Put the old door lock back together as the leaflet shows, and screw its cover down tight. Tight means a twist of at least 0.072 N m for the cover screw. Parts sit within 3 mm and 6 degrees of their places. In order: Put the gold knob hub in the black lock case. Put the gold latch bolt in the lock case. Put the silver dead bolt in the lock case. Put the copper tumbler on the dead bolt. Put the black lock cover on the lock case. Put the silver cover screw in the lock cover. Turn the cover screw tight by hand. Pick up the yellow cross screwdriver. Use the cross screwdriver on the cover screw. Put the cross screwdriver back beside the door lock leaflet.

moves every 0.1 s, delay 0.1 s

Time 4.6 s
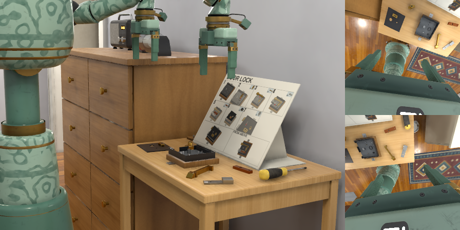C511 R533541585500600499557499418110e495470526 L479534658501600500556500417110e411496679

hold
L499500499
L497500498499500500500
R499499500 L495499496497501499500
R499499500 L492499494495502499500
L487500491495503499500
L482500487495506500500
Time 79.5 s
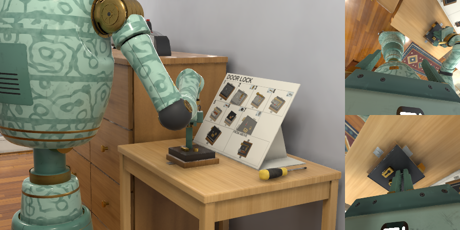C511 R516607647501600500502500600008e504565577 L453534683508598482576482437110e393515725

hold
R500499500500512500500e495503502
R500499500500534500500
R500499500500549500500e491506503
R500499500500553500500
R499499500500553500500e490506504
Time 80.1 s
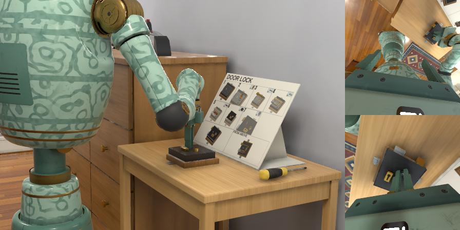C511 R516607647501600500544500590008e501567578 L453534683508598482576482437110e393515725

R499499500500553500500
R499499500500554500500e489506505
R499499500500554500500
R499499500500554500500e497502501
R499500500500553500500
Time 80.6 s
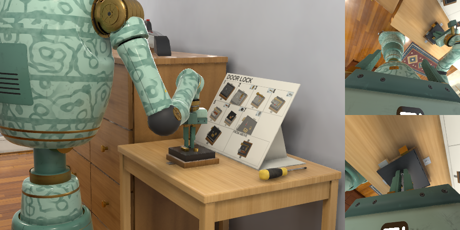C511 R517607647501600499600499510008e496570580 L453534683508598482576482437110e393515725

R499500500500553500500
R499500500501554501500e502499499
R499500500501553501500
R499500500500553500500
R499500500500554500500e501499500
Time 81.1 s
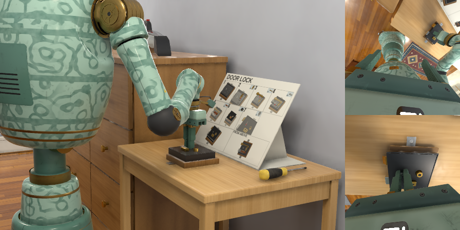C511 R517607647501600500561499421008e496570580 L453534683508598482576482437110e393515725

R498500500500554500500
R498500500501553501500
R498500501501553501500
R498500501500542500500
R499500501500520500500
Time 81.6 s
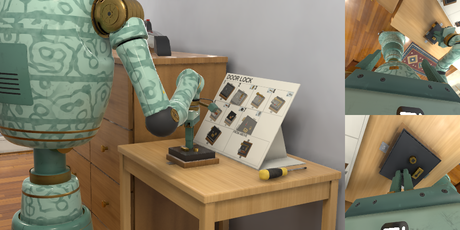C511 R517607647501600500465500406008e494571581 L453534683508598482576482437110e393515725

R499499501501505501500
hold
hold
R499499501500498500510
R499499501500494500504e498501501
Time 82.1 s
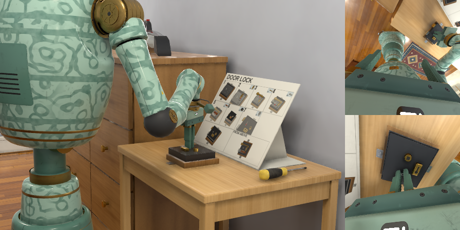C511 R517607647501600500449500414008e494571581 L453534683508598482576482437110e393515725

R499499501500475500500
R499500500500456500500
R500500499500448500500e510494494
R500499499501446500500
R500499500500446500500e510495495
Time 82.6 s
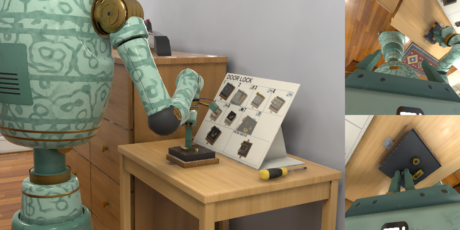C511 R516607647501600499502499400012e497570580 L453534683508598482576482437110e393515725

R500500500500446500500
R500500500500446500500e509495496
R500499499500446500500
R500499500500446500500e508495497
R500500500500446500500
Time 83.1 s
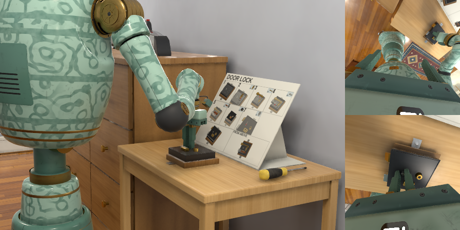C511 R516607647501600500586499450012e503566578 L453534683508598482576482437110e393515725

R500500499500446500500e507495497
R500500499500446500500
R499500500500447500500e507496498
R500499500500447500500
R500499500500446500500e506496498
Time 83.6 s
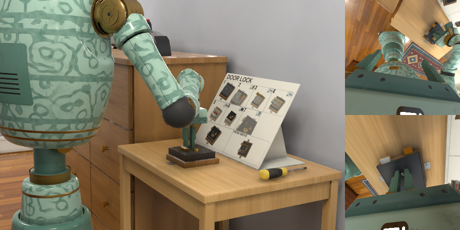C511 R516607647501600499583500556012e508563577 L453534683508598482576482437110e393515725

R500499499501446500500
R499500500501446500500e505496498
R500500500500446499500
R500499500500446500500e505495499
R500499499500446500500
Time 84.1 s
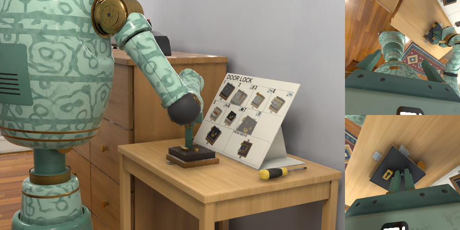C511 R516607647501600500506500600012e511561576 L453534683508598482576482437110e393515725

R500500499500446500500e505496499
R500500500500446500500
R500499500500447500500e505496499
R500499500501446500500
R499500500500446500500e504496499
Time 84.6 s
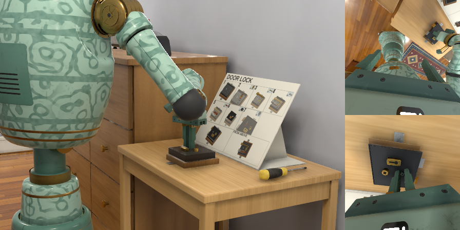C511 R516607647501600499413501549012e514558575 L453534683508598482576482437110e393515725

R500499500500446500488
R500499500500446500500e504497499
R499499500500450500500
R499499500500468500500
R499499500500491501500
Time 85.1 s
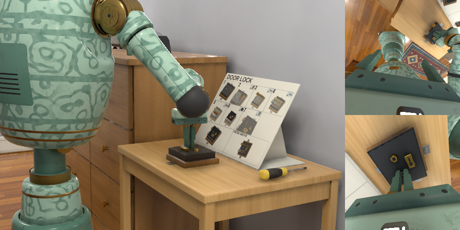C511 R517607647501600499410501457008e516556575 L453534683508598482576482437110e393515725

R499499500500520501500e497503500
R499500500500543500500
R499500500500552500500e494505500
R499500500500554500500
R499500500500554500500e494505500
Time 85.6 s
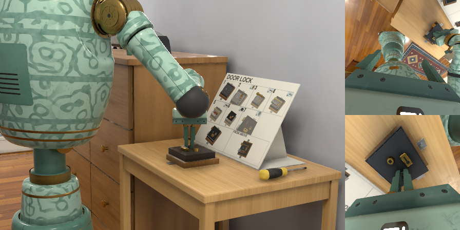C511 R517607647501600499400501503008e515557575 L453534683508598482576482437110e393515725

R499500500500555500500
R499500500500554500500e493506500
R499500500500554500500
R499500500500554500500e493505501
R499500500500554500500
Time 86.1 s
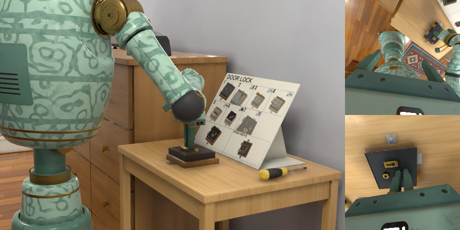C511 R517607647501600500451501587008e512559576 L453534683508598482576482437110e393515725

R499500500500555500500e493506501
R499500500500555500500
R499500500500554500500e492506502
R499499500500554500500
R499500500500555500500e492506502
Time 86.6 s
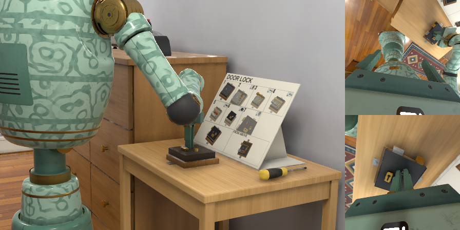C511 R517607647501600500558500581008e508562576 L453534683508598482576482437110e393515725

R499500501500554500500
R499500501500554501500e492506503
R499500501501554501500
R499500501501554500500e490507502
R499500501500554500500
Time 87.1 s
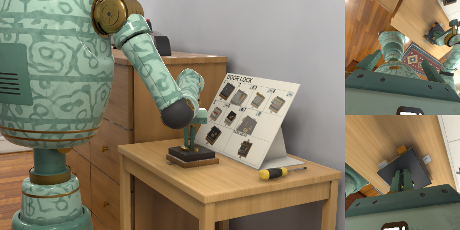C511 R517607647501600500600499493008e504565577 L453534683508598482576482437110e393515725

R499500501500555500500e490507504
R499500501501555500500
R499499501501554500500e488507503
R499499501501554501500
R499499501500554501500e488506505
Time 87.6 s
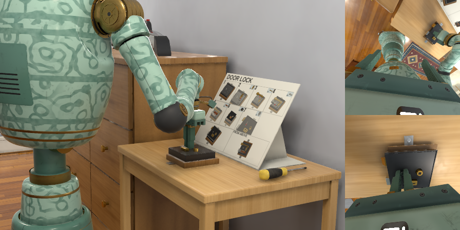C511 R517607647501600499545499411008e499569579 L453534683508598482576482437110e393515725

R499500501500554500500
R499499501500555500500e487507506
R499499501501551500500
R499499501501531500500
hold
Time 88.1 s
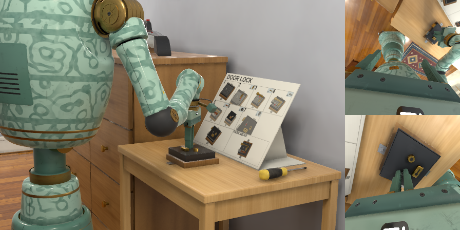C511 R517607647501600499457500409008e494571581 L453534683508598482576482437110e393515725

hold
R499499501500500500500
hold
hold
R499499501501498500510
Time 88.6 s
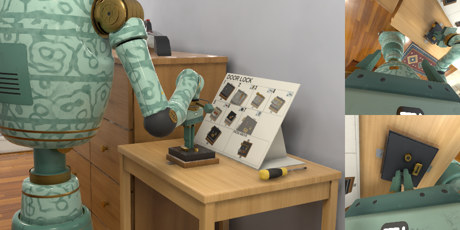C511 R517607647501600499449500414008e494571581 L453534683508598482576482437110e393515725

R499499501501494500504
R500499500500476500500e504498498
R500500499500456500500
R500500499500447500500e511495495
R500500499500446500500
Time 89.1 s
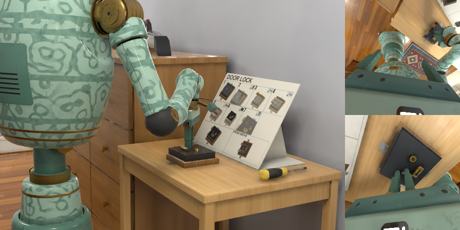C511 R516607647501600500492500400012e497570580 L453534683508598482576482437110e393515725

R500499500500446500500e511494496
R500499500500446500500
R499500500500446500500e509495497
R500500500500446500500
R500499500500446500500e508495497
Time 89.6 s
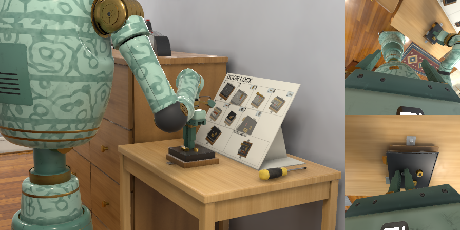C511 R516607647501600500574499433012e501567578 L453534683508598482576482437110e393515725

R500499500500446500500
R500500499500446500500e507495497
R500500499500446500500
R500500499500446500500e506495498
R500499500500447500500
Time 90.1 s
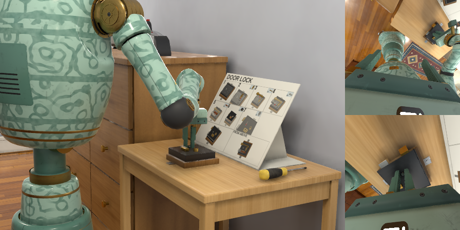C511 R516607647501600499592500538012e507564577 L453534683508598482576482437110e393515725

R500499500500447500500e506496498
R500499500501446500500
R499500500501446500500e505496498
R500500499500446499500
R500499500500446500500e506496499
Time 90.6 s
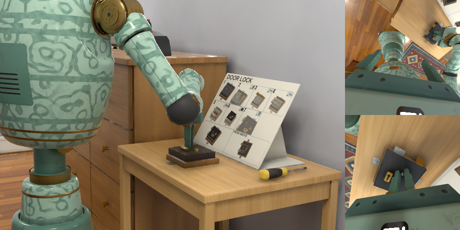C511 R516607647501600500526500597012e510561576 L453534683508598482576482437110e393515725

R500499500500446500500
R500500499500446500500e505496498
R500500500500447500500
R499499500500446500500e504496499
R500499500501446500500
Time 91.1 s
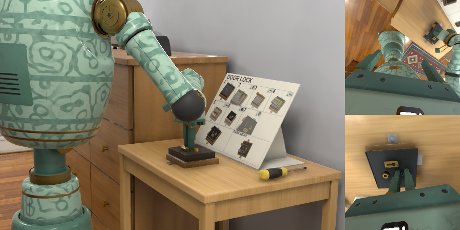C511 R516607647501600499431501573012e513559576 L453534683508598482576482437110e393515725

R500500500501446500500e504496498
R500500499500447500488
R500499499500446500500e505496500
R499499500500449500500
R499499500500468500500
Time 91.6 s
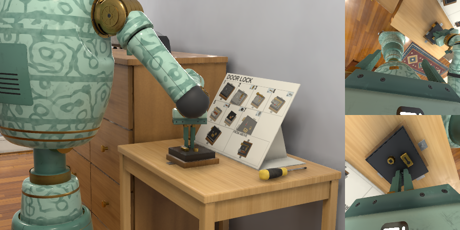C511 R517607647501600500405501470008e516556575 L453534683508598482576482437110e393515725

R499499500500491500500
R499499500500520500500e496503500
R499499500500543500500
R499499500500553501500e495504500
R499499500500554500500
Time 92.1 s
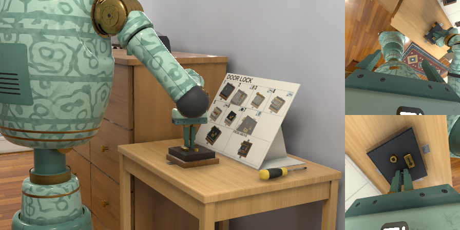C511 R517607647501600500401501483008e516556575 L453534683508598482576482437110e393515725

R499499500500554500500e494505500
R499499500500555500500
R499499500500555500500e494505501
R499499500500554500500
R499499500500554500500e493506501
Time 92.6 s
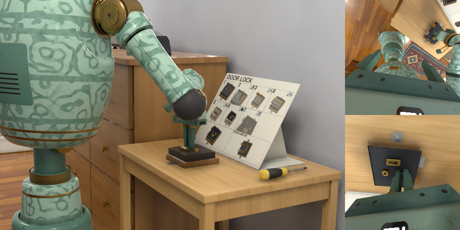C511 R517607647501600499443501582008e512559576 L453534683508598482576482437110e393515725

R499499500500554500500
R499499500500555500500e493505501
R499499500500555500500
R499499500500554500500e493506501
R499499500500554500500
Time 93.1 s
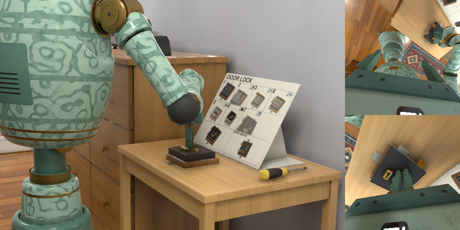C511 R517607647501600499540500591008e509562576 L453534683508598482576482437110e393515725

R499499500500554500500e493506502
R499499500501554500500
R499499500501555500500e492506502
R499499500500555501500
R499499501500554501500e492505503
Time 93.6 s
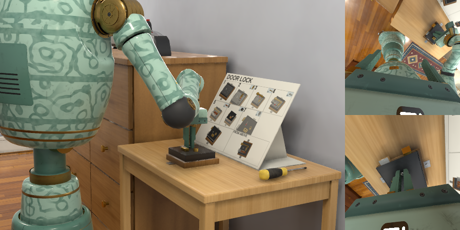C511 R517607647501600500597499523008e506564577 L453534683508598482576482437110e393515725

R499499501500554500500
R499499501500554500500e490506503
R499499500501554500500
R499499501501554500500e489507503
R499499501500555500500
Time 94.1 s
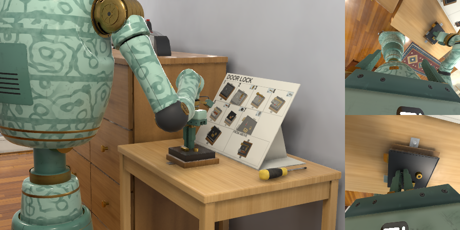C511 R517607647501600500570499429008e501567578 L453534683508598482576482437110e393515725

R499499501500554501500e489507505
R499499501501554501500
R499499501501554500500e487507505
R499499501500551500500
R499499501500532500500
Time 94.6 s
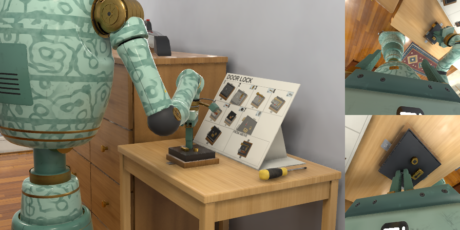C511 R517607647501600499466500406008e494571581 L453534683508598482576482437110e393515725

hold
hold
hold
R499499501501499500510
R499499501501494500504e498501500
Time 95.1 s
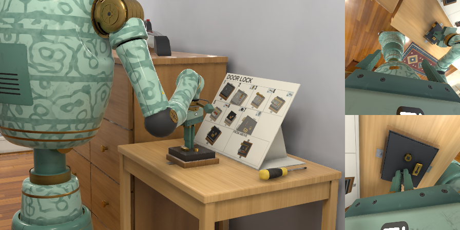C511 R516607647501600500449500414017e494571581 L453534683508598482576482437110e393515725

R500499500500475500500
R500499499500456500500e509495495
R500499499500448500500
R499500500500446500500e510494495
R500500500500446500500
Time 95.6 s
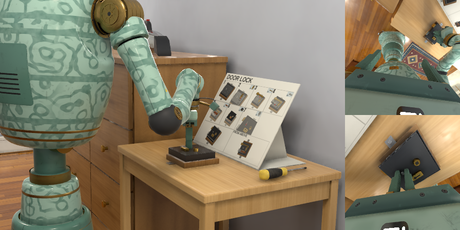C511 R516607647501600500522500402012e498569579 L453534683508598482576482437110e393515725

R500500500500446500500e510494496
R500499500500446500500
R500499499500446500500e508495497
R500500499500446500500
R500500500500446500500e507495497
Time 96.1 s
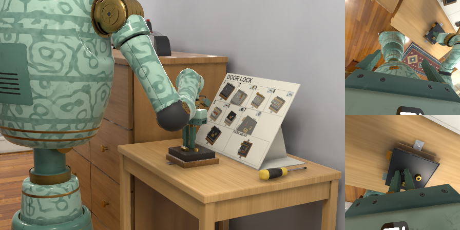C511 R516607647501600500591499459012e502566578 L453534683508598482576482437110e393515725

R500499500500446500500
R500499500500446500500e507496498
R500500499500446500500
R499500499500446500500e506496498
R500499500500446500500
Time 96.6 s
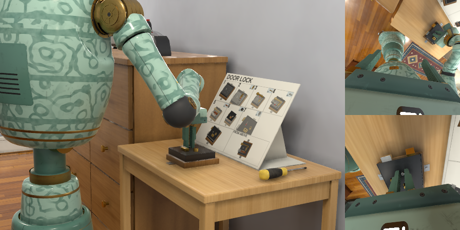C511 R516607647501600500577500564012e507563576 L453534683508598482576482437110e393515725

R500499500500447500500e506495498
R500500500500447500500
R500500500501446500500e505496498
R500499500501446500500
R499499499500446500500e505496498
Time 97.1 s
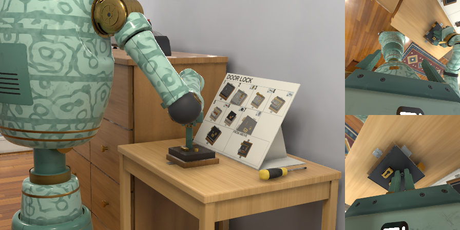C511 R516607647501600500496500600012e510561576 L453534683508598482576482437110e393515725

R500499499500446500500
R500500500500446500500e505496499
R500500500500446500500
R500499500500446500500e504496499
R500499500501446500500
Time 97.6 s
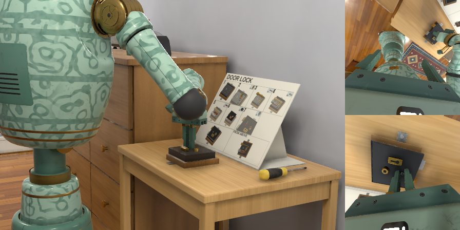C511 R517607647501600499413501549012e514558576 L453534683508598482576482437110e393515725

R499500500501446500488e504497499
R499500500500446500500
R499499500500449500500e504496500
R499499500500468500500
R499500500500491500500
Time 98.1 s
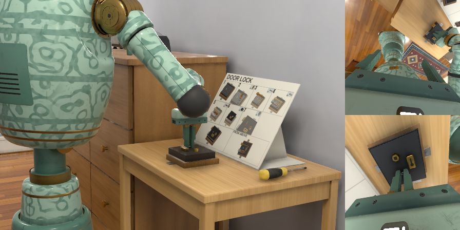C511 R517607647501600500410501457008e516556575 L453534683508598482576482437110e393515725

R499500500500520500500
R499500500500543501500e496504500
R499500500500553501500
R499500500500555500500e494506500
R499500500500555500500
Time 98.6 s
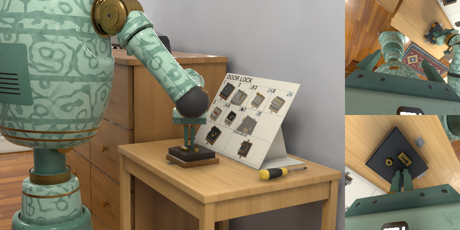C511 R517607647501600500401501513008e515557575 L453534683508598482576482437110e393515725

R499500500500555500500e493505500
R499500500500555500500
R499500500500555500500e493506501
R499500500500555500500
R499499500500555500500e493506501
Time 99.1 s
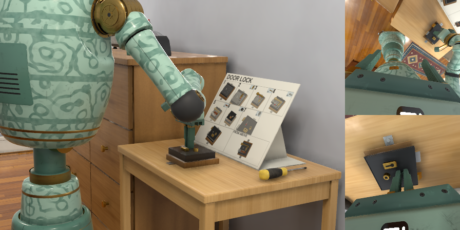C511 R517607647501600500469501595008e512560576 L453534683508598482576482437110e393515725

R499500500500555500500
R499500500500556500500e493506501
R499500500500555500500
R499499500500554500500e492506501
R499500501501555501500
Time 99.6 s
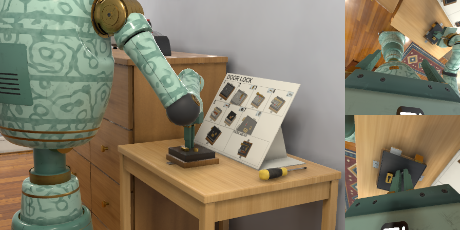C511 R517607647501600499558500582008e509562576 L453534683508598482576482437110e393515725

R499500501501555500500e492506502
R499500501500554500500
R499500501500554501500e491506503
R499500501501555501500
R499499501501555500500e490506503
